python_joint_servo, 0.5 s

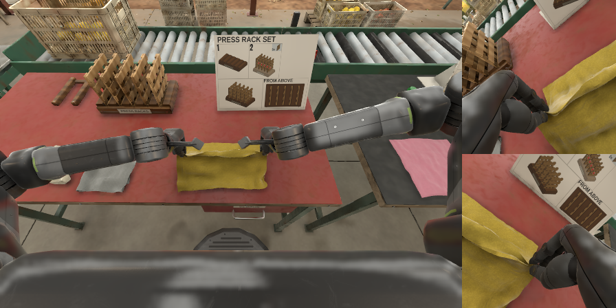R joints 93 37 -120 125 35 -70 105, 405 -116 892, -1 0 -100, 100 2 -1, 0, tips 16 40 124, 22 52 126, 4 50 125, -13 47 122, -28 49 110. L joints 59 52 -82 129 27 -81 81, 398 171 893, 0 0 -100, -100 -3 0, 0, tips 14 -40 125, 21 -50 126, 4 -52 126, -12 -47 122, -28 -49 109. Torso joints 338. Base. Head 0 57. Camera 68 1 1415, 53 0 -85, 0 -100 0
right.servo_j([1.621, 0.648, -2.097, 2.180, 0.604, -1.229, 1.834])
right.gripper.move(0.000)
right.move_thumb(0.016, 0.040, 0.124)
right.move_index(0.022, 0.052, 0.126)
right.move_middle(0.004, 0.050, 0.125)
right.move_ring(-0.013, 0.047, 0.122)
right.move_little(-0.028, 0.049, 0.110)
left.servo_j([1.023, 0.911, -1.429, 2.245, 0.478, -1.418, 1.405])
left.gripper.move(0.000)
left.move_thumb(0.014, -0.040, 0.125)
left.move_index(0.021, -0.050, 0.126)
left.move_middle(0.004, -0.052, 0.126)
left.move_ring(-0.012, -0.047, 0.122)
left.move_little(-0.028, -0.049, 0.109)
torso.move(0.338)
base.move(0.000, 0.000, 0.000)
head.move(0.001, 1.002)

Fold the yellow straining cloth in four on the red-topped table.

right.servo_j([1.757, 0.687, -2.041, 2.304, 0.750, -1.295, 1.802])
right.move_thumb(0.022, 0.082, 0.097)
right.move_index(0.018, 0.023, 0.111)
right.move_middle(0.005, 0.037, 0.118)
right.move_little(-0.028, 0.049, 0.109)
left.servo_j([1.125, 0.944, -1.354, 2.370, 0.637, -1.531, 1.397])
left.move_thumb(0.021, -0.085, 0.096)
left.move_index(0.018, -0.024, 0.112)
left.move_middle(0.005, -0.038, 0.118)
left.move_ring(-0.012, -0.048, 0.122)
head.move(0.004, 1.001)
